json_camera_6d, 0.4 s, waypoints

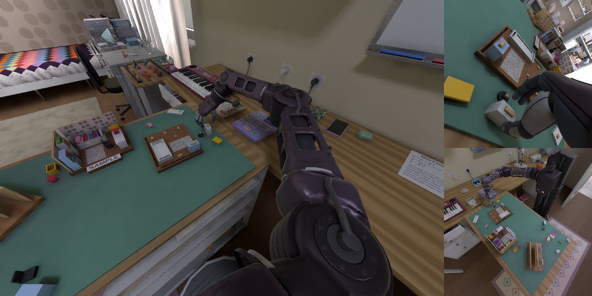R -65 -110 655, -7 57 82, -90 31 -29, 36, tips 13 15 105, 20 64 105, 5 64 106, -8 34 56, -18 33 50. Base. Head -38 46. Camera 461, 0 -69 -72
{"arm": {"position": [-0.065, -0.110, 0.655], "rotation": [0.423, 0.760, -0.494, -0.904, 0.312, -0.293], "gripper": 0.036, "thumb": [0.013, 0.015, 0.105], "index": [0.020, 0.064, 0.105], "middle": [0.005, 0.064, 0.106], "ring": [-0.008, 0.034, 0.056], "little": [-0.018, 0.033, 0.050]}, "base": [0.000, 0.000, 0.000], "head": [-0.665, 0.804]}

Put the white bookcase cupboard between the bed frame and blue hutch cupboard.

{"arm": {"position": [-0.065, -0.094, 0.672], "rotation": [0.425, 0.757, -0.497, -0.903, 0.317, -0.289], "gripper": 0.036, "thumb": [0.013, 0.015, 0.105], "index": [0.020, 0.064, 0.106], "middle": [0.005, 0.064, 0.106], "ring": [-0.008, 0.034, 0.056], "little": [-0.018, 0.033, 0.050]}, "base": [0.000, 0.000, 0.000], "head": [-0.665, 0.804]}
